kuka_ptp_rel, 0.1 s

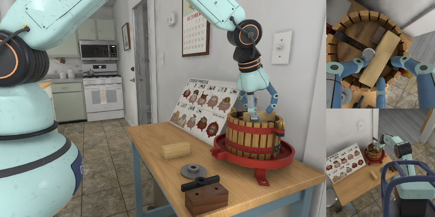R joints 12 39 85 16 31 65, 653 -109 195, 38 5 -93, 2 -100 -5, 47, tips 0 -33 146, 27 15 146, -27 16 146. Torso joints 320. Base. Camera 149 -559 351, 35 91 -22, 93 -37 -2

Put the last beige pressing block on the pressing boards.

PTP_REL {A1 0.00, A2 -1.00, A3 -0.22, A4 -0.50, A5 1.16, A6 0.60}
GRIP(48.7)
SET_thumb({thumb_x 0.0, thumb_y -1.1, thumb_z 0.0})
SET_index({index_x 2.1, index_y 1.3, index_z 0.1})
SET_middle({middle_x -2.2, middle_y 0.7, middle_z 0.2})
